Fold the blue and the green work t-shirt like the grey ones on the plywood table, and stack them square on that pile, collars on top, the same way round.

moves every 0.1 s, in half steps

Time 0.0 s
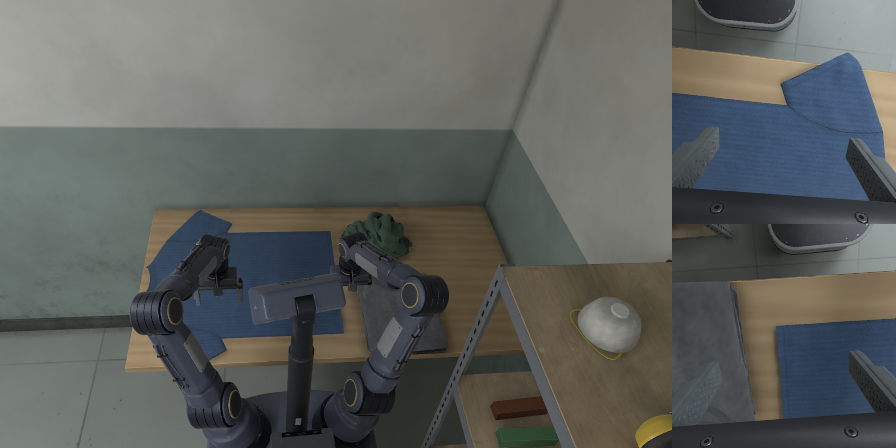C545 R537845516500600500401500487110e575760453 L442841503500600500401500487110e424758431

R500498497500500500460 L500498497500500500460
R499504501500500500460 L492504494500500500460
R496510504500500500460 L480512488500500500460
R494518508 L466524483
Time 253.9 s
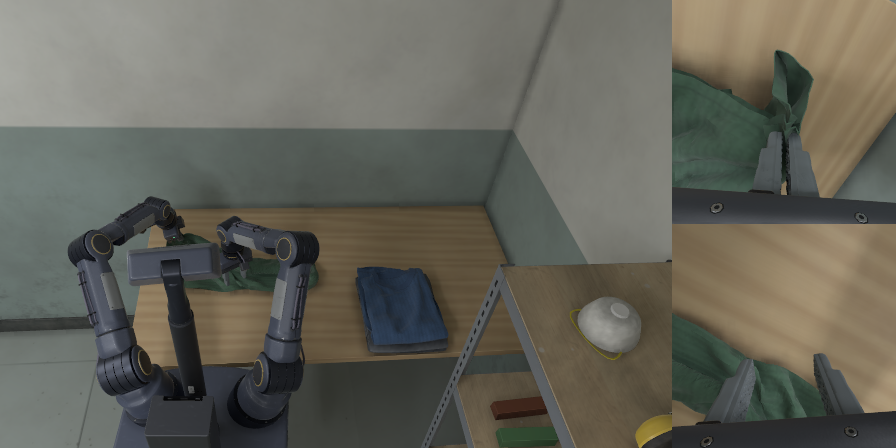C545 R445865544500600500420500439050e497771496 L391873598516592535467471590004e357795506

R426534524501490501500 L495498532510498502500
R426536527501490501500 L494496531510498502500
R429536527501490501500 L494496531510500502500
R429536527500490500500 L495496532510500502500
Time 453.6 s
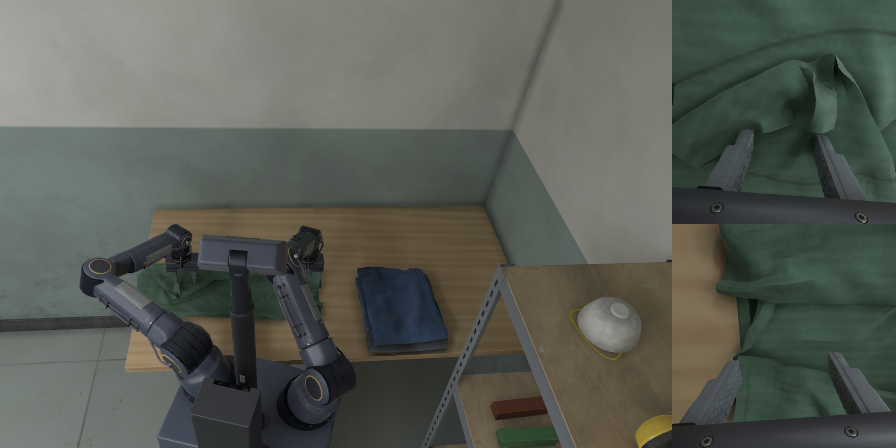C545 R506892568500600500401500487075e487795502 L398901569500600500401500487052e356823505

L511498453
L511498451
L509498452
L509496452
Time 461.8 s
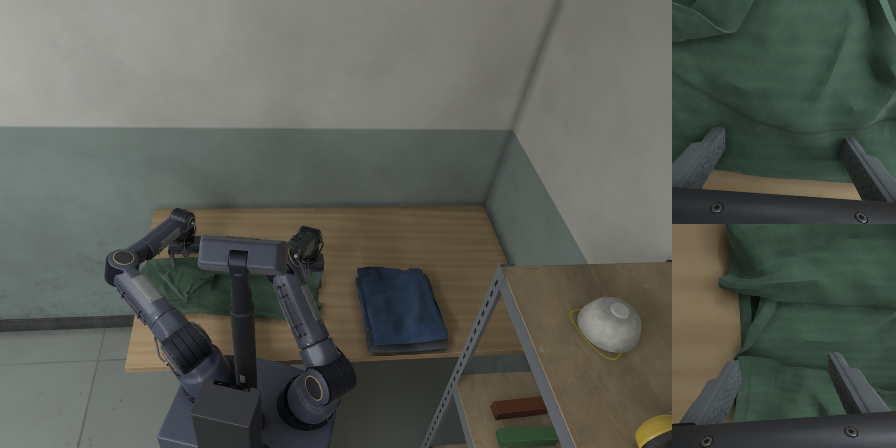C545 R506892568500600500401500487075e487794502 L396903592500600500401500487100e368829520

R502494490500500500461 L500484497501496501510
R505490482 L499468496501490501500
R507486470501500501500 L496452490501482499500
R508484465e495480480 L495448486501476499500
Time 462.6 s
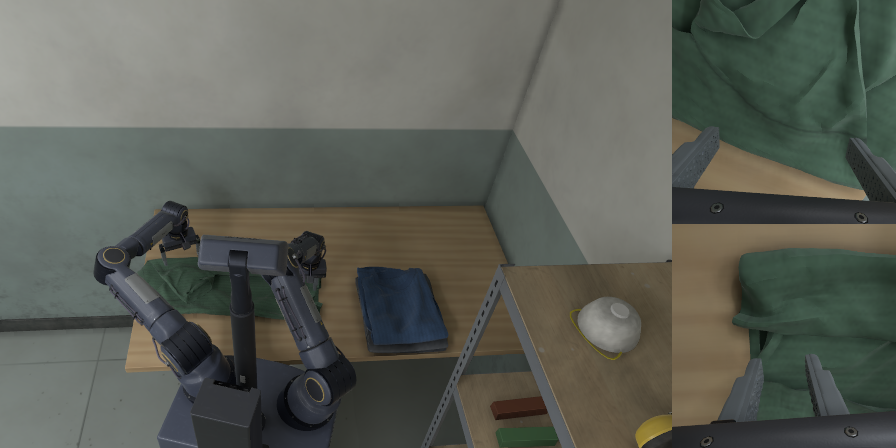C545 R508888557500600500401500488036e486787495 L392890586500600500411500454110e364820514

R506492475500504500500 L472480468500464500500
R506494477500504500500 L471484467500464500500
R505496479500504500500 L469488468500466500500
R505496479500506500500 L469488468500466500500
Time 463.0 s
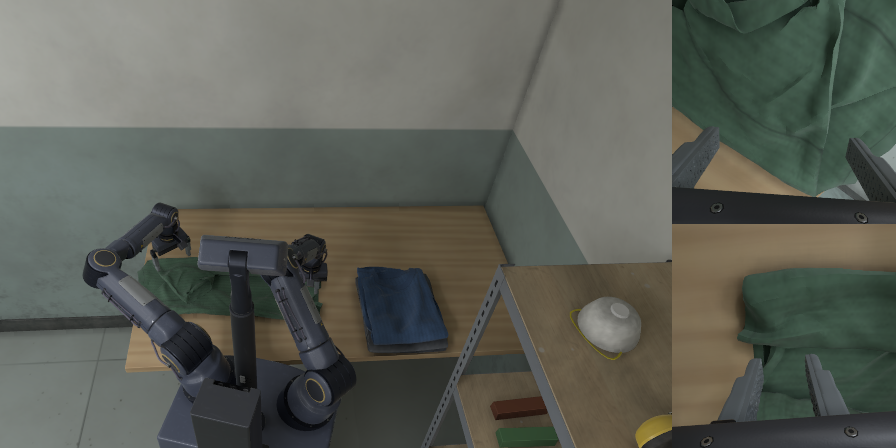C545 R509887553499600500400500492036e486784493 L385887580500600501426500432110e360815507

R505496476 L468490467500464500500
R505496479500504500500 L469492468500464500500
R505498479500504500500 L474496470500464500500e485494473
R505500476500504500500 L476498473500464500500
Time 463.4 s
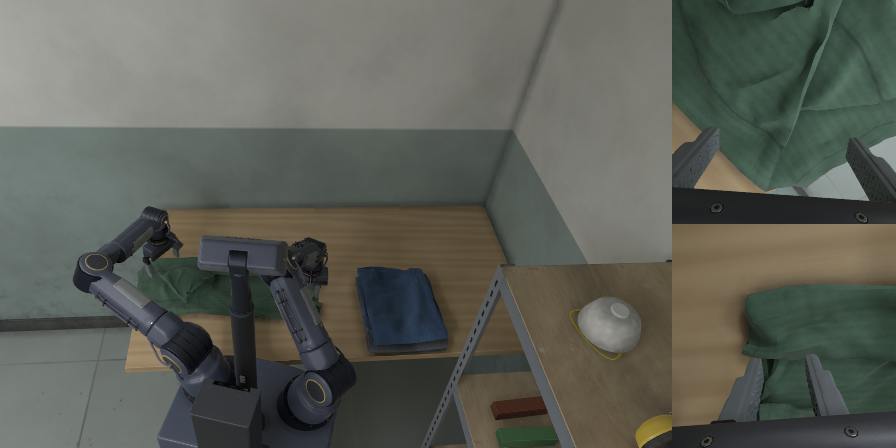C545 R509887549500600500400500495036e486782490 L379886574500600501447500415110e357812500

R506500475500504500500e490496490 L478500474500464500500
R506500475500504500500e492498491 L478500474500464500500
R505502476500504500500 L481502474500464500500
R505502476500504500500 L481506474500464500500
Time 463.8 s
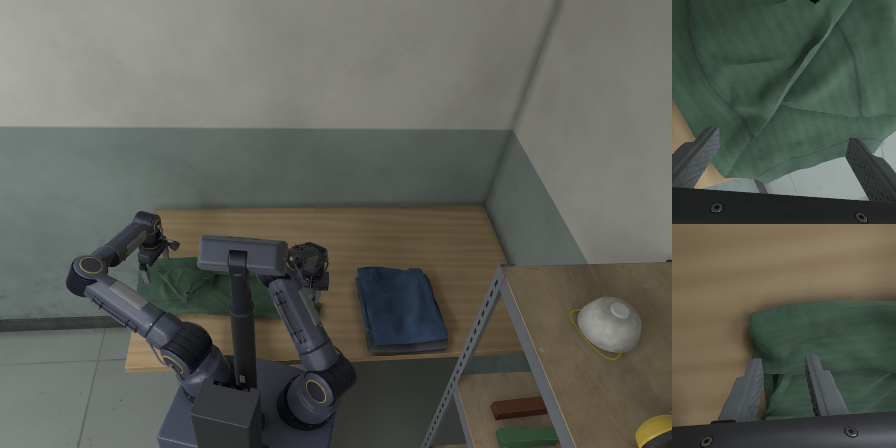C545 R510887544500600500400500498036e484781488 L374887569500600500472500404110e355809495

R505504476500504500500 L481508477500464500500
R505504476500504500500 L482510479500466500500
R505506476500504500500 L483510477500468500500
R505506479500504500500 L486510480500472500500
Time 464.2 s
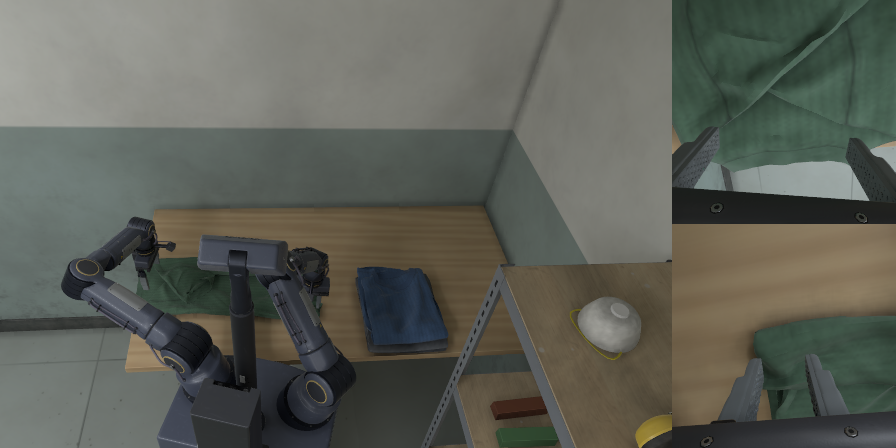C545 R511888540500600500400500501036e484779486 L370889565500600500493500400110e353808491

R503504483 L490510484500476500500
R502502487500502500500 L493508490500482500500
L497502494500490500500
R501500496
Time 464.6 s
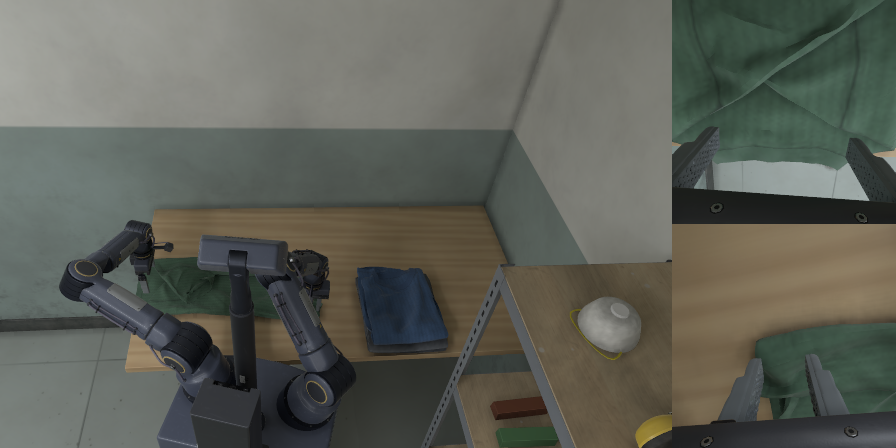C545 R511889537500600500400500502036e484778485 L368891563500600500507500400110e353807490

hold
hold
L500506497500500500485
L499516496
L497526497501498501500
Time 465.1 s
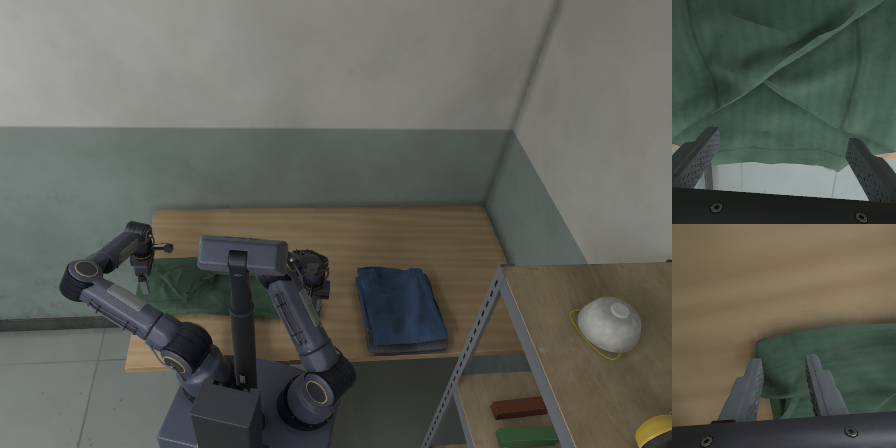C545 R511889537500600500400500502036e484778485 L368893562500600500508500400103e353808490

L497530497
L497532497500498500500
L499532496500498500500
L500526497501498499500
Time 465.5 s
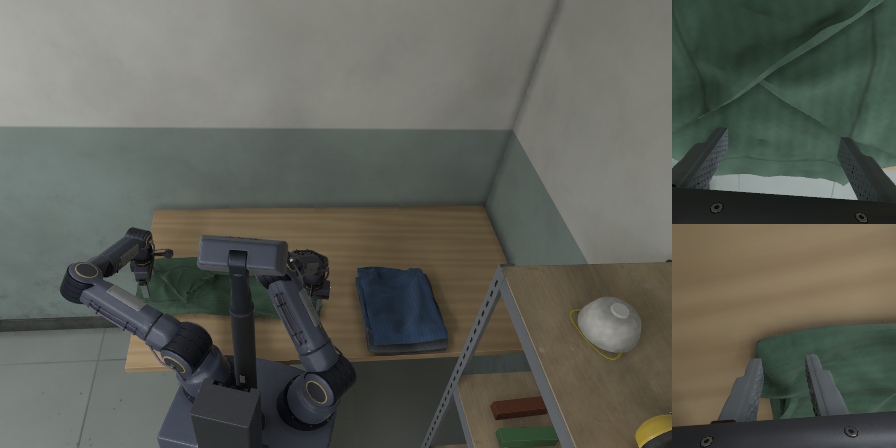C545 R511889537500600500400500502036e484778485 L367900562500600500509500400095e352812491

L500518497
L497508497500498500500
hold
L501498499
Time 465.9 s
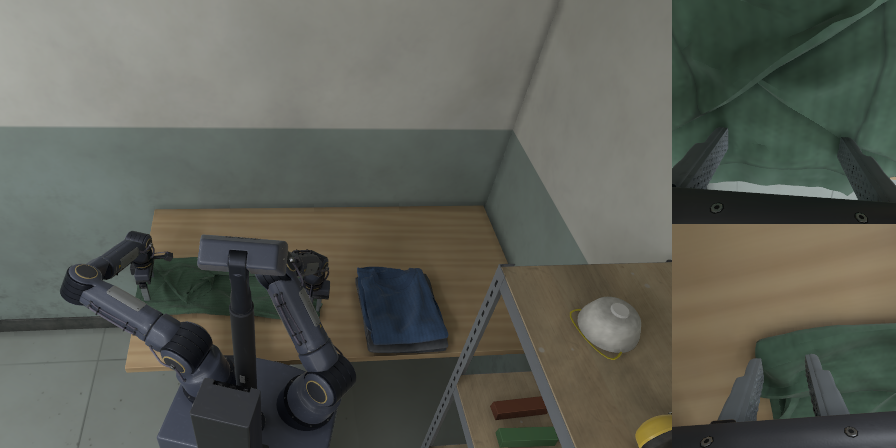C545 R511889537500600500400500502036e484778485 L367903562500600500511500401095e351814491

hold
hold
hold
hold
L501496499
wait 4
L503500497
L503502497
L501504499
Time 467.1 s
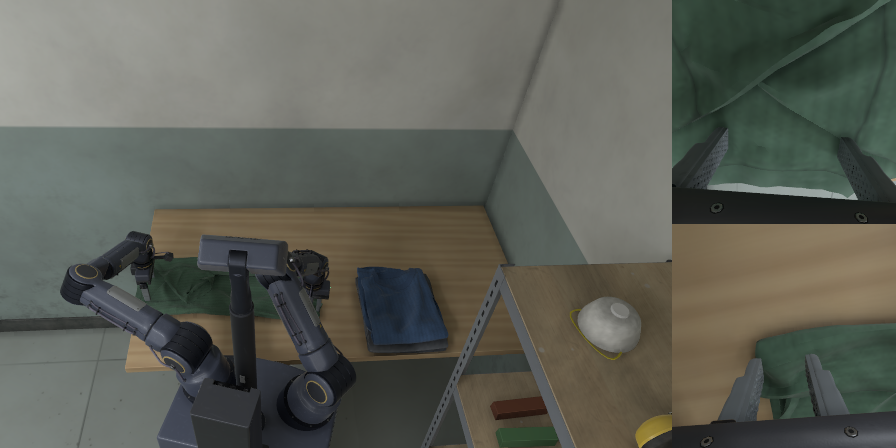C545 R511889537500600500400500502036e484778485 L367903562500600500510500401095e351814491

hold
L501502499
L501502499
L501502499
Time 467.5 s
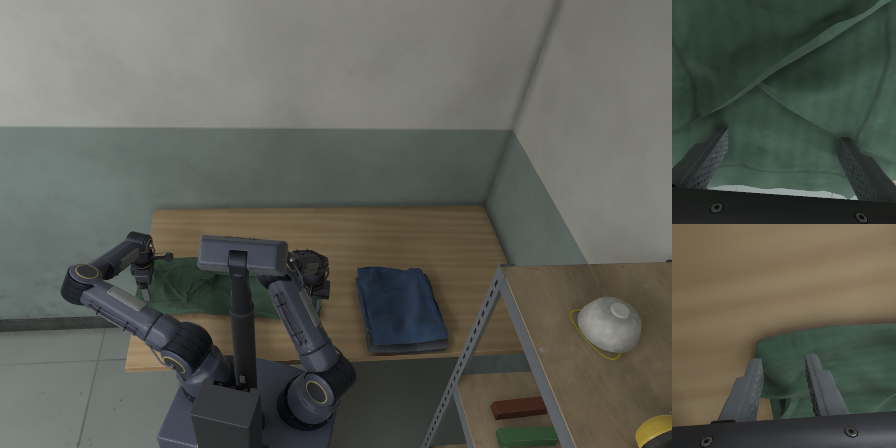C545 R511889537500600500400500502036e484778485 L367904562500600500510500401095e351814492

L497502497
L492502497
L487502496
L485502496
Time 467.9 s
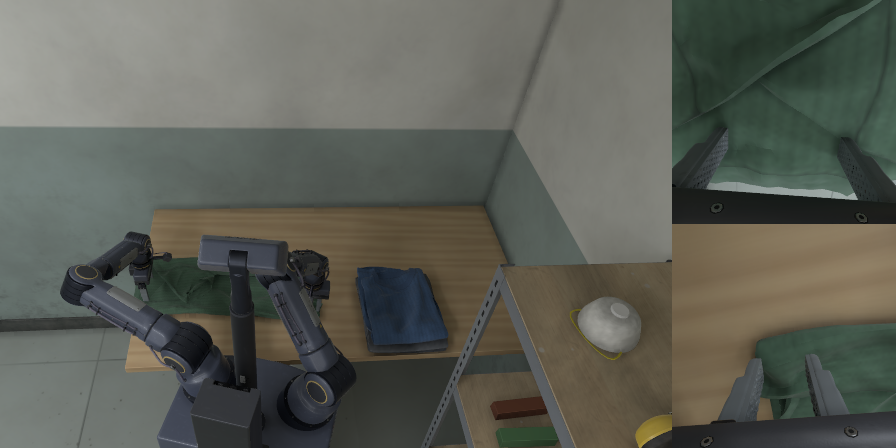C545 R511889537500600500400500502036e484778485 L365904562501600500510500401095e351814491

L482502495
L482502495
L483502494
L483502494
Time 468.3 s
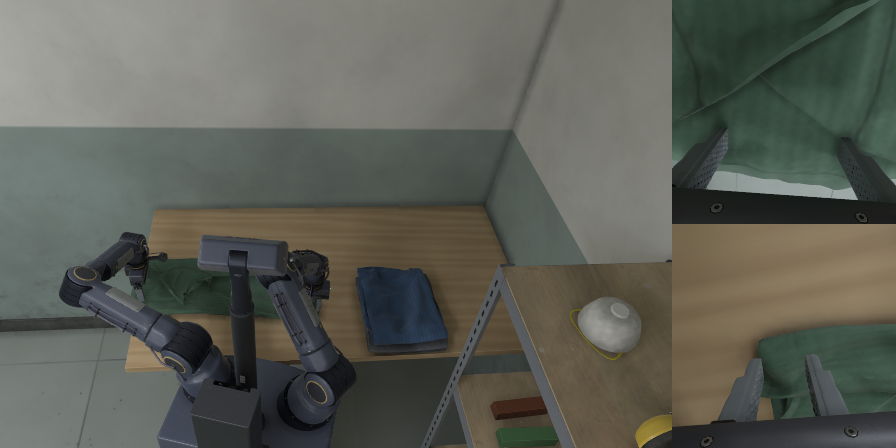C545 R511889537500600500400500502036e484779485 L362904562501600500511500401095e351815490

L483502494
L483502494
L487502496
hold
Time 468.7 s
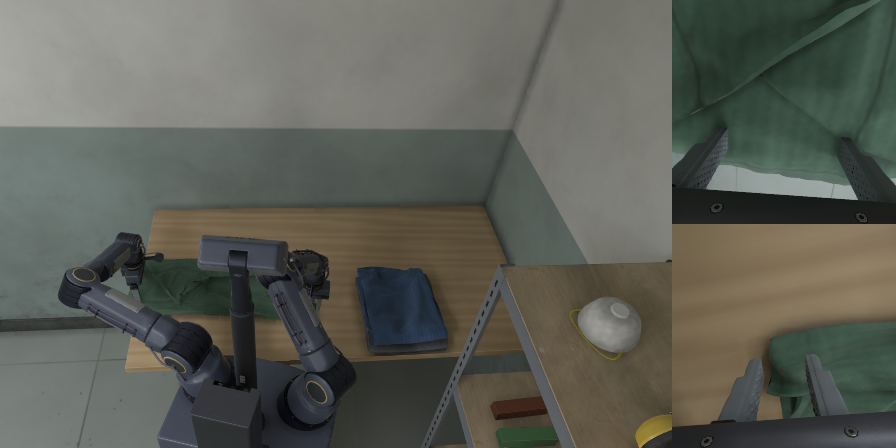C545 R511889537500600500400500502036e484778485 L359904561501600500511500401095e350815489

L497502497
hold
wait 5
L500488497501504501490
R499498499 L501474499501506501490
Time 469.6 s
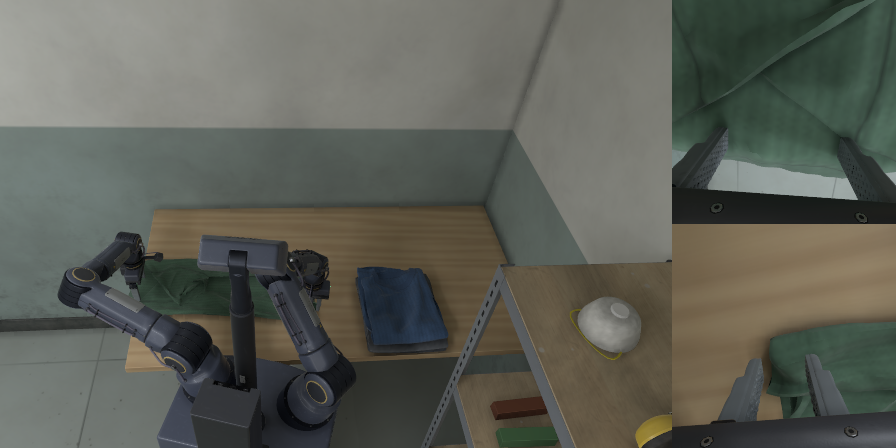C545 R511889537500600500400500502036e484779485 L359902561500600500509500400095e350814489

R496498499500502500500 L506456500501510501490
R494498497 L510442499501514501460
R494500497500502500500 L518434502501518501460
R494500497 L527434502500520500460
